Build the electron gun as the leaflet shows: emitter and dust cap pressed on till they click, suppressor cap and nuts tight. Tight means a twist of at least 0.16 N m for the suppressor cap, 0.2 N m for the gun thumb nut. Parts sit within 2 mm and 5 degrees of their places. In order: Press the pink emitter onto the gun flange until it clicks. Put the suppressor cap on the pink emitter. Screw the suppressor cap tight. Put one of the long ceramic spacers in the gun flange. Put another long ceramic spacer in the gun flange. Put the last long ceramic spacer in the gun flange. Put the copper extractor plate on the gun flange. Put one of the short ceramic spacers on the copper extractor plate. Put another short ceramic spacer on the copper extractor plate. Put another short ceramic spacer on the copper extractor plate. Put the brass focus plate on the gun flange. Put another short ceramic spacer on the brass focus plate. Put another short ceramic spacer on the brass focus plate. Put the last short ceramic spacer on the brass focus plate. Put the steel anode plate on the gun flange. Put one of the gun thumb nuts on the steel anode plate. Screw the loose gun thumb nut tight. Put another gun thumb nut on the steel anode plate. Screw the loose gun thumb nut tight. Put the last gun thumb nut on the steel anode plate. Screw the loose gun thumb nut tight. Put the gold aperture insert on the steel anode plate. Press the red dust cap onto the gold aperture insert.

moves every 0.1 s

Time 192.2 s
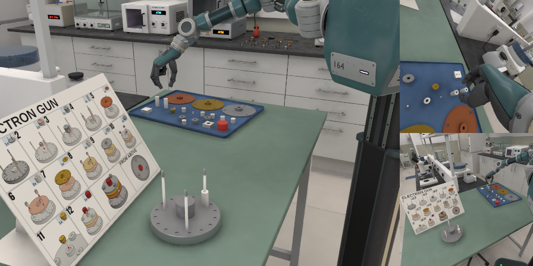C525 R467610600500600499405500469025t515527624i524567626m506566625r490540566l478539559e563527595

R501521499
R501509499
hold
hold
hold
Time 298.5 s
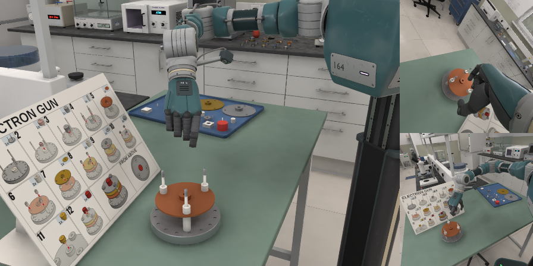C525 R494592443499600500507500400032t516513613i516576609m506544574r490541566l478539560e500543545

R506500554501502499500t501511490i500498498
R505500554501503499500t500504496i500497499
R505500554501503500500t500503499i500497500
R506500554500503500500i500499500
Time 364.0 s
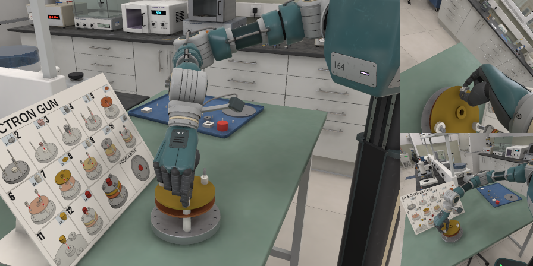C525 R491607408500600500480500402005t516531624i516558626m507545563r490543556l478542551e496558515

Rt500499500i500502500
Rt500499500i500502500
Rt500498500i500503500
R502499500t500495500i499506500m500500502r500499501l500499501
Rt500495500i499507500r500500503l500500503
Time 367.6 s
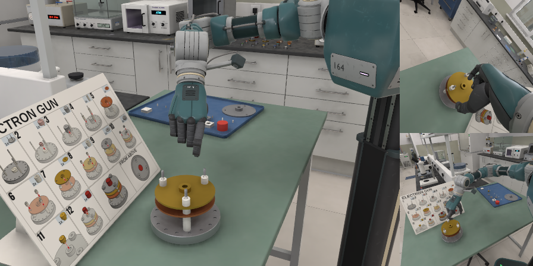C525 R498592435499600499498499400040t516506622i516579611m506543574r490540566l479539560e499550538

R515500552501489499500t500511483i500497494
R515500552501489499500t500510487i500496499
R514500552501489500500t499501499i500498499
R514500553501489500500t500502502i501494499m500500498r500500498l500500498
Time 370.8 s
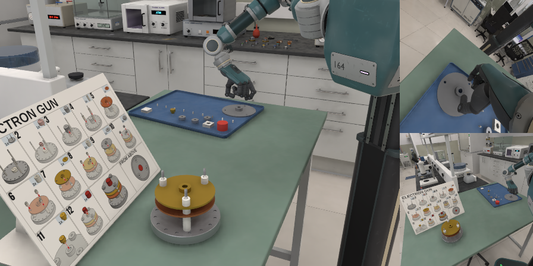C525 R537620588500600500587500451025t517520607i517574608m506544574r490540566l479539560e577521596

hold
hold
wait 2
R499500499
R499500498
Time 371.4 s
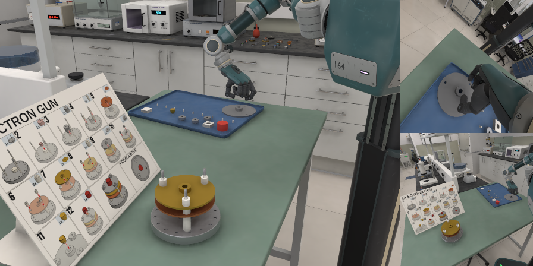C525 R537620589500600500587500451025t517520607i517574608m506544574r490540566l479539560e577521596

R499499498
hold
hold
hold
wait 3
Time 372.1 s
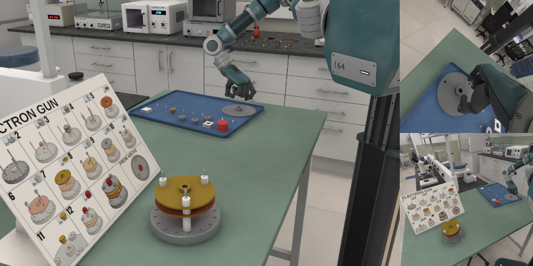C525 R537620588500600500587500451025t517520607i517574608m506544574r490540566l479539560e576522596

R500508499
R500515499
R500518498
R500518498
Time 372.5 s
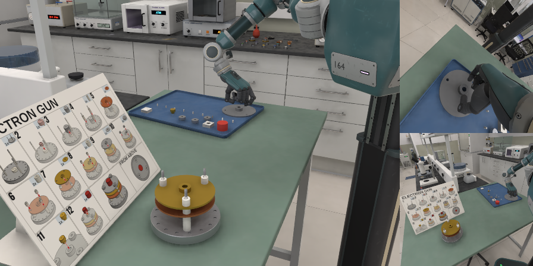C525 R537627588500600500587500451025t517520607i517574608m506544574r490540566l479539560e573523596

R500517498
R500515499
R500508499
R500503499
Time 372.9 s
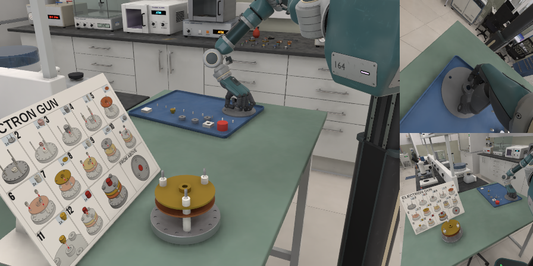C525 R537631588500600500587500451024t517520606i517574606m506544574r490540566l479539560e570525596

hold
hold
Rt500504500i500496501
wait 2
Rt500503501i500496502
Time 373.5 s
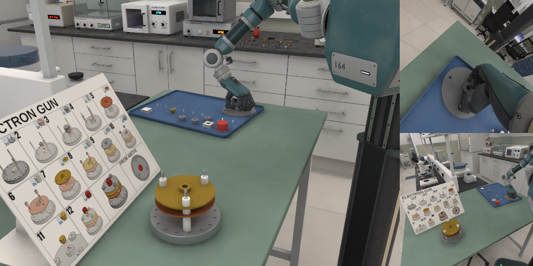C525 R537631588500600500587500451020t516522606i517570606m506544574r490540566l479539560e569525596

hold
Rt501503501i500496502
Rt501503500i500496501
Rt501503500i500496501
R500502500t500501499i500499500
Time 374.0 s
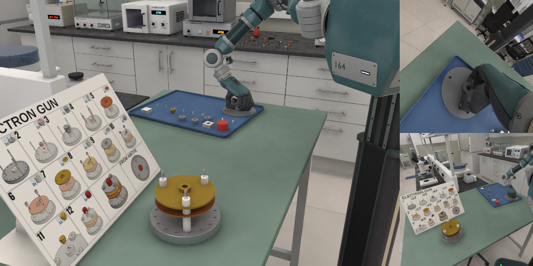C525 R537631588500600500587500451016t517525606i517566607m506544574r490540566l479539560e570525596

Rt501506498i501494498m500500498r500500498l500500498
Rt501512496i502490496m500500497r500500497l501500497
Rt501513496i502488495m500500497
R500502499t501513496i502486495m500500497r500500497l501501497
Rm500500497r500500497
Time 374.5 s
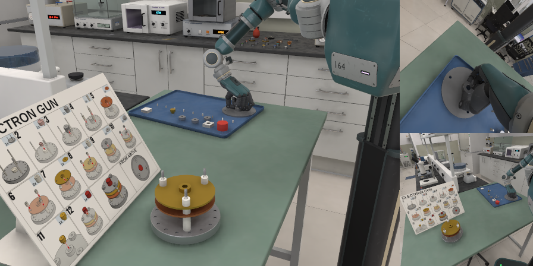C525 R537631588500600500587500451014t517526606i517566607m506544570r490540563l479540556e569525596

Rm500500497l500500498
Rm500500497r500500497l500500498
hold
R500498499m500500497r500501497l500501498
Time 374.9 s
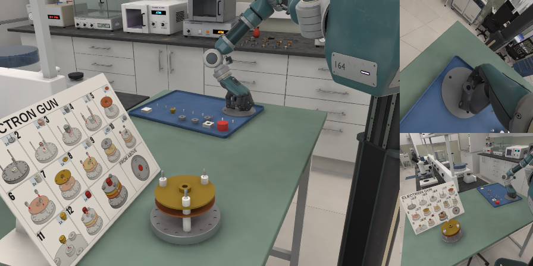C525 R537631588500600500587500451014t517526606i517566607m506544567r490540560l479540554e569525596

R500495499
R500491499m500500497r500501498l500501498
R500486499
R501480498
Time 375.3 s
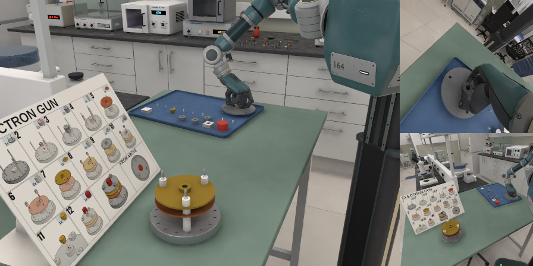C525 R537627588500600500587500451014t517526607i517566608m506544564r490541557l478541552e572524596

R501470498t501513494i503486492m500501499r499501499l500501499
R501463499
R501461498
R499462495r500501499
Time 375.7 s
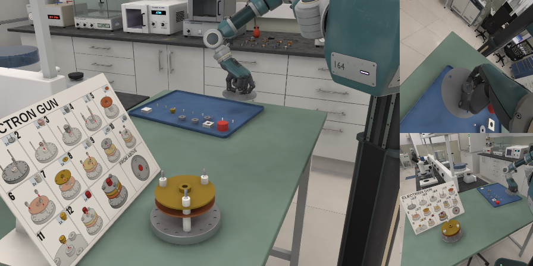C525 R537612588500600500587500451014t518526607i518566609m506545563r490542557l478542551e579519595

R497464490
R495468483
R494472476e503501500
R492478470500501499500e498503501
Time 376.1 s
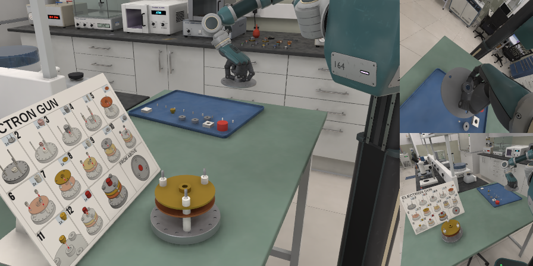C525 R535599580500600500587500451014t518526607i518566609m506545563r490542556l478542551e583516595

R491485467500503500500
R491490465500504500500
R490494463500504500500
R490496463500503500500
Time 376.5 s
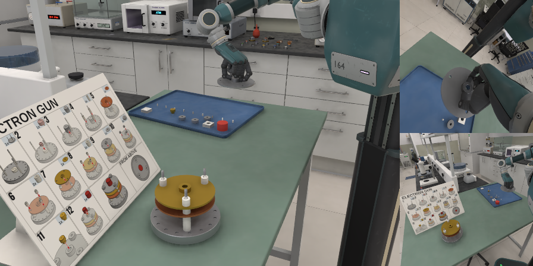C525 R530596565500600501584500446014t518526607i518566609m506545563r490542556l478542551e580517595

R490498463499503500500
R491499463499503500500
R491498463
R491498464500502500500
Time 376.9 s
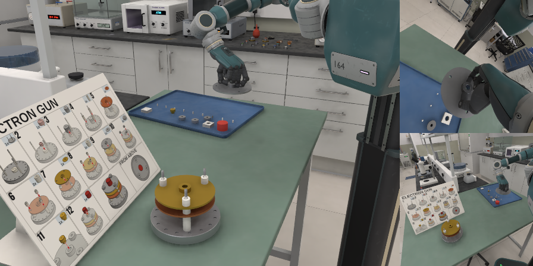C525 R526596549501600500583500444014t518526607i518566609m506545563r490542556l478542551e571520595

R491498464500503500500
R491498463499503500500
R491498463499503501500
R491498464
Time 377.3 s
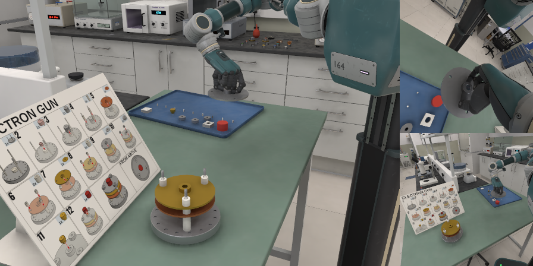C525 R521596533500600500580500440014t518526607i518566609m506545563r490542556l478542551e560525594

R491498464500502500500
R491498463500503500500
R492499463499503500500
R492498464499503500500
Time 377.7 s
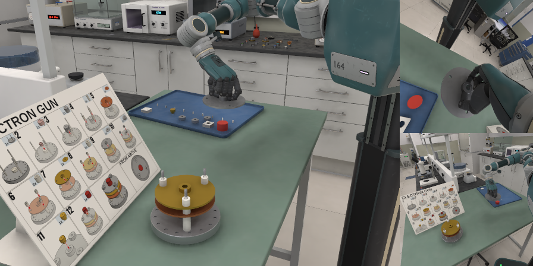C525 R517596518501600500578499437014t518526607i518566609m506545563r490542556l478542551e547530591

R492498464t499512495i502486491r500501500
R491498464500502501500
R491498464500503501500
R492498464499503500500
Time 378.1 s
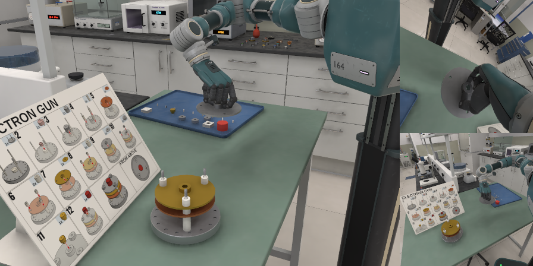C525 R512596502500600500575500434014t517526607i517566608m506545563r490543556l478542551e534537584

R492497464499502500500
R492497464500502501500
R492498464500503501500
R492498464499503500500e476508477
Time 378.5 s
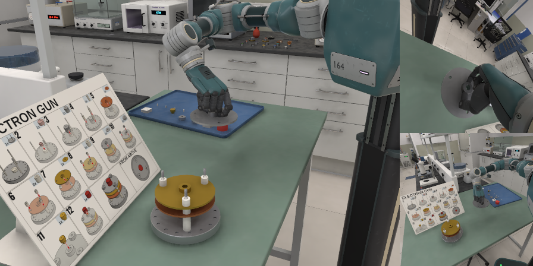C525 R508596486500600500573500431014t517526607i517566608m506545563r490543556l478542551e522543575

R492498464499502500500e476506475
R492498464500502500500e477506474
R492498464500503500500
R492497464500503501500
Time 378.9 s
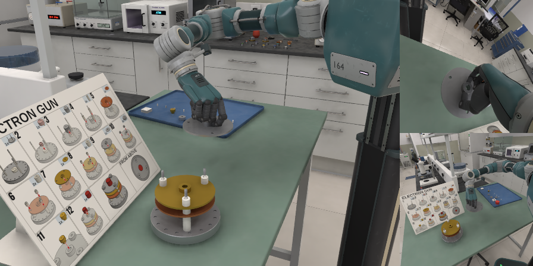C525 R503596471501600500570500429014t517526607i517566608m506545563r490543556l478542551e511546563

R492497465499502501500
R492498465499502500500
R492498464500503500500
R492497464500503501500
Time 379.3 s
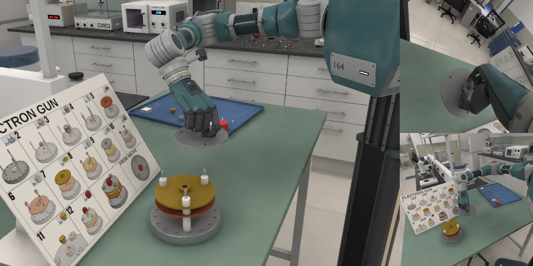C525 R499596455501600500568500426014t517526607i517566608m506545563r490543556l478542551e504549550

R492497464500502501500
R492498464499502500500e488500469
R492498464499503500500
R494498473
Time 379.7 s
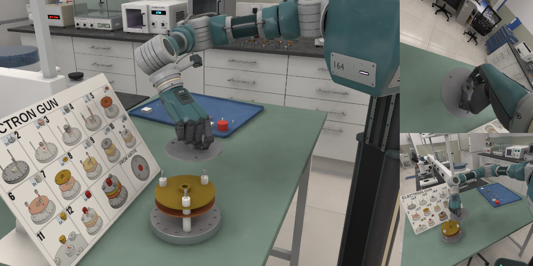C525 R495596439501600500565499424014t517526607i517566608m506545563r490543556l478542551e498549536

R498498487500501501500
hold
hold
hold
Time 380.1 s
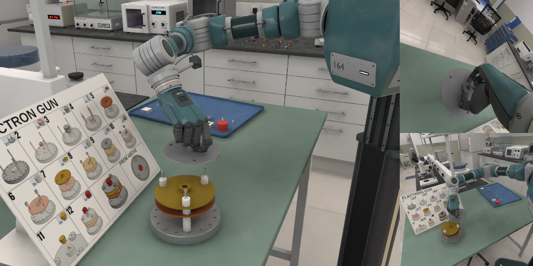C525 R494596438500600500565500424014t517526607i517566608m506545563r490543556l478542551e497550533

hold
R502498499
R503498500i503485490
hold
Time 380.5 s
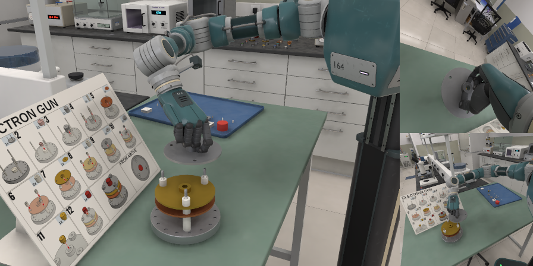C525 R495596438500600500565500424014t517526607i517566608m506545563r490543556l478542551e497550533

hold
hold
R498498484500501500500
R494498469500502500500
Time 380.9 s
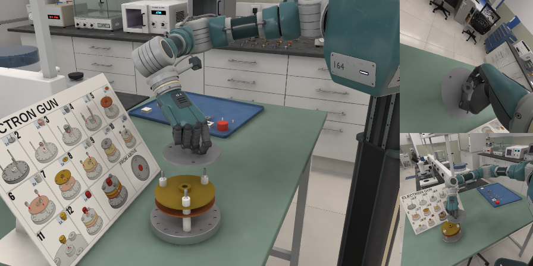C525 R493596434500600500564500423014t517526607i517566608m506545563r490543556l478542551e497550531

R493499465500502500500
R493500470500503500500
R495503479
R498506487
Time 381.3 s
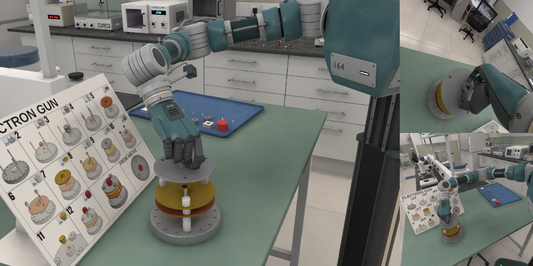C525 R490598422501600500561500421014t517526607i517566608m506545563r490543556l478542551e495551518

R500504494
R502500498
hold
hold
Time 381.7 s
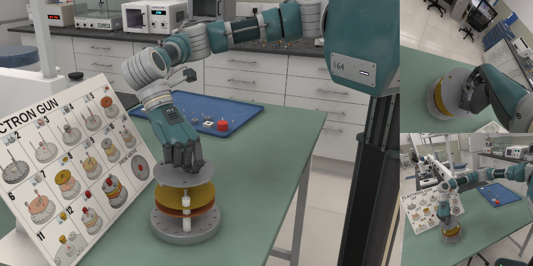C525 R490599421500600500561500421014t517526607i517566608m506545563r490543556l478542551e495552517

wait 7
R501497500
hold
hold
R502498500
hold
hold
R502500500500498500500
R502501500
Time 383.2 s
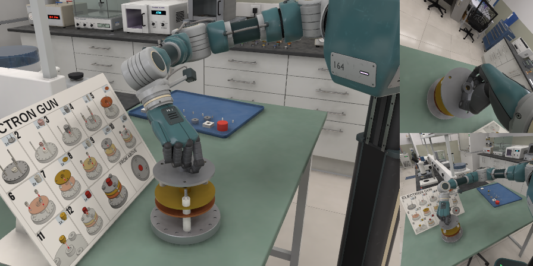C525 R490599422500600500562499422014t517526607i517566608m506545563r490543556l478542551e495552517

R502502500
R502503500500499501500e500500500
R502503500e499499497
R501502500e500500499
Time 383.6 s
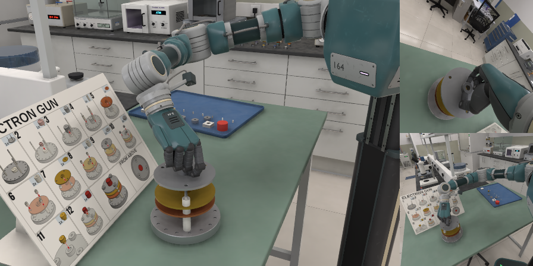C525 R490601422500600500564500423014t517526607i517566608m506545563r490543556l478542551e495552517

R501503499e500502497
R502504500e500503497
R502503500e500502498
R502502500
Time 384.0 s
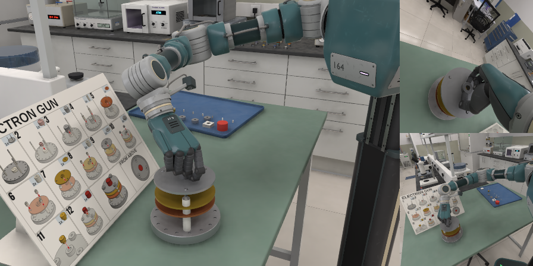C525 R490604422500600500564500423014t517526607i517566608m506545563r490543556l478542551e495553517

R502503500
R501503500
R501503499
R502503499
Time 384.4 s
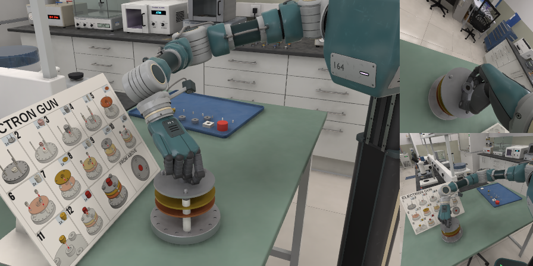C525 R490606422500600500564500423014t517526607i517566608m506545563r490543556l478542551e496554516

R502504500
R502503500
hold
R502498500
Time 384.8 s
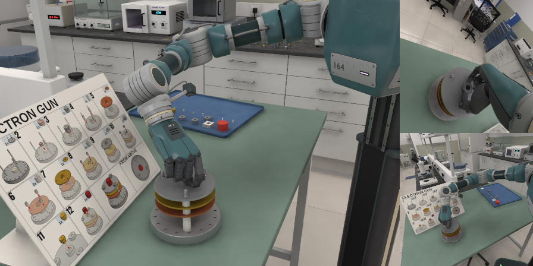C525 R490607422500600500563500423014t517526607i517566608m506545563r490543556l478542551e496555516

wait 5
R502499500t500507498i502491495
Rt500501500i500499500
Rt500499500i500501500
Rt500498500i500502500
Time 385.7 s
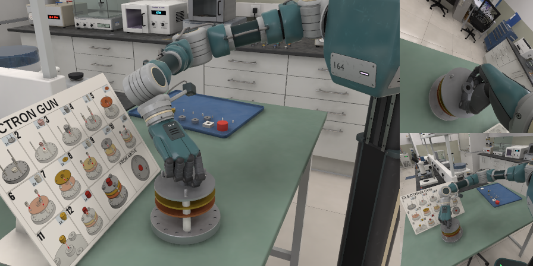C525 R490607422500600500563500423015t516526607i517567608m506545563r490543556l478542551e496555516

R501499499t500497500i500502500
Rt500497500i500503500
Rt499494499i499506499m500499504r500499502l500499501
Rt500497499m500500506r500500504l501498505
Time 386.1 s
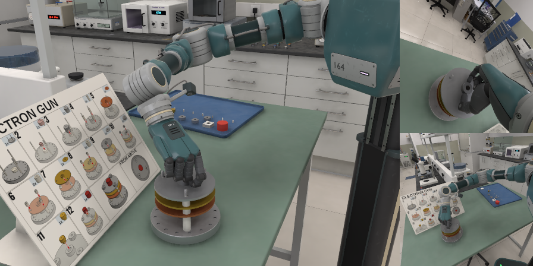C525 R490607422500600500564500423021t516522607i517570608m506544564r490543556l478542551e496555516

R501494500m500500506r500499505l500499503
R501485500i500501500m500500506r500499503l501499506
R502476500m500499505r500497504l500499504
R502471500m500499504
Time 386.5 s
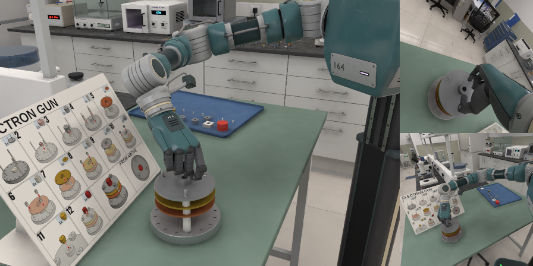C525 R490601422500600500564500423024t516520606i516574607m506544572r490541562l479540557e495553517

R501473499r500498503l500500502
R501480499m500500501r500500502l501500501
R502488499
Rr500501501
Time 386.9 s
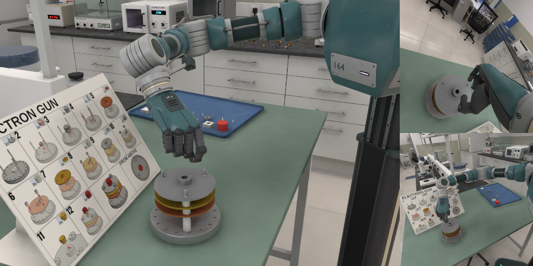C525 R490592422500600500563500423024t516520606i517574607m506543574r490540565l479539559e494549516

Rr500501501
hold
Rr500500501
Rt500500502i500501503m500500502
Rt501495510i500508512m499501514
Rt501484516i503521517m499512534
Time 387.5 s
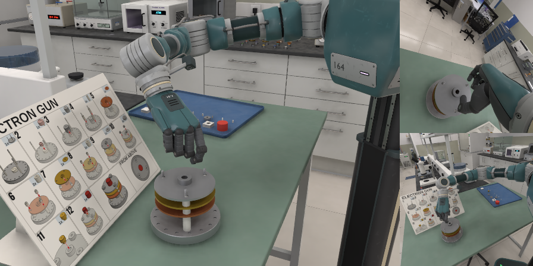C525 R490592422500600500563500423029t517517612i516579616m506543582r490540566l479539559e494549516

Rt499473515i503528513m499542547
Rt501474507i506519505m501555536
Rt499483500i502511499m501550517
Rt499493498i504504499m501528502
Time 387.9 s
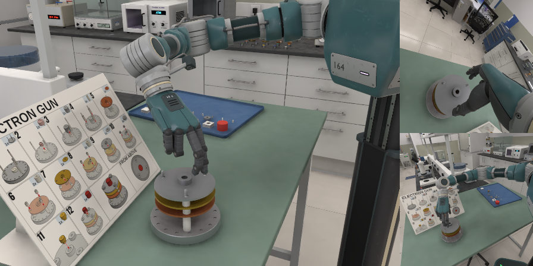C525 R490592422500600500563500423096t517490623i521604624m506599625r490540566l479539559e494549516

Rm501512500
hold
Rm500502500e499496499
Re498487500
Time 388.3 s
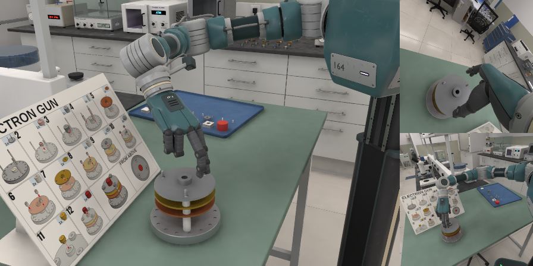C525 R490592422500600500564500423096t516488623i524606624m506606625r490540566l479539559e494548517

Re497478500
Re497473499
Re498471499
hold
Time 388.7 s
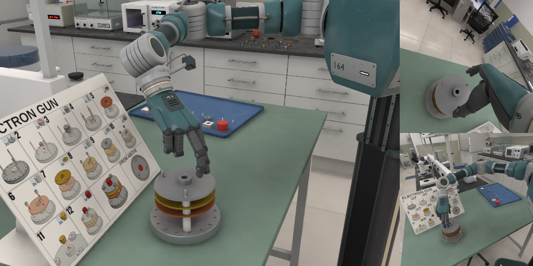C525 R490592422500600500563500423096t516488623i524606624m506606625r490540566l479539559e493537517

R502499499
hold
Re501463491
Re504439485
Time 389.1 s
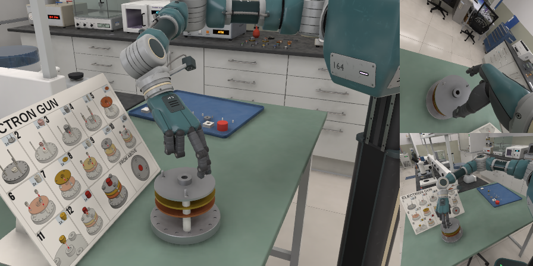C525 R490592422500600500564500423096t516488623i524606624m506606625r490540566l479539559e493530515

Re506452486
Re505473488
hold
hold
